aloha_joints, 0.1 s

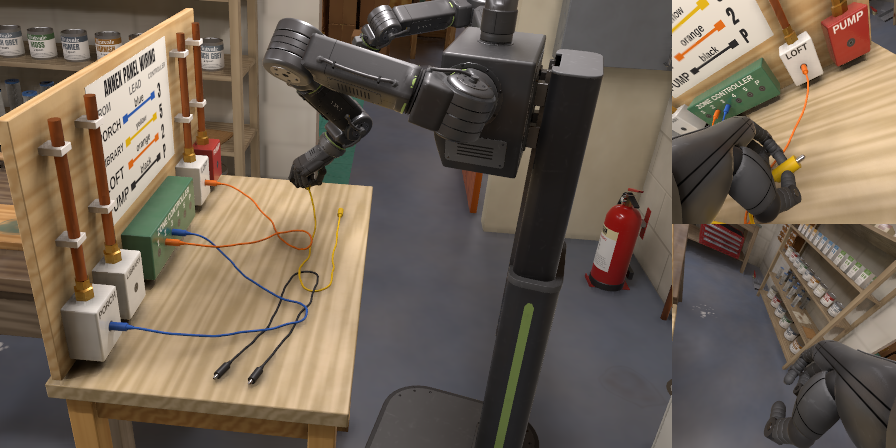R joints 133 78 -131 130 -120 74 -92, 462 -328 242, 6 11 -99, 86 -50 0, 12, tips 14 22 90, 14 57 92, 5 36 62, -8 33 56, -18 33 50. L joints 106 9 -129 121 -122 77 -22, 426 30 95, 5 -15 -99, -83 -56 4, 2, tips 15 -28 90, 15 -48 92, 6 -38 53, -8 -36 48, -18 -35 43. Torso joints 792. Base. Camera -79 1293 735, 28 -83 -47, -94 -34 4
[1.849, 0.156, -2.259, 2.117, -2.136, 1.347, -0.380, 0.02, 0.015, -0.028, 0.090, 0.015, -0.048, 0.092, 0.006, -0.038, 0.053, -0.008, -0.036, 0.048, -0.018, -0.035, 0.043, 2.319, 1.363, -2.288, 2.271, -2.089, 1.296, -1.608, 0.15, 0.014, 0.022, 0.090, 0.014, 0.057, 0.092, 0.005, 0.036, 0.062, -0.008, 0.033, 0.056, -0.018, 0.033, 0.050, 0.792, 0.000, 0.000, 0.000]

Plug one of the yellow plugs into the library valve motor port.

[1.935, 0.295, -2.361, 2.186, -2.081, 1.300, -0.286, 0.00, 0.018, -0.047, 0.079, 0.020, -0.029, 0.079, 0.006, -0.038, 0.054, -0.008, -0.036, 0.048, -0.018, -0.035, 0.044, 2.319, 1.362, -2.288, 2.271, -2.089, 1.297, -1.608, 0.15, 0.014, 0.022, 0.090, 0.014, 0.058, 0.092, 0.005, 0.036, 0.062, -0.008, 0.033, 0.056, -0.018, 0.033, 0.050, 0.792, 0.000, 0.000, 0.000]
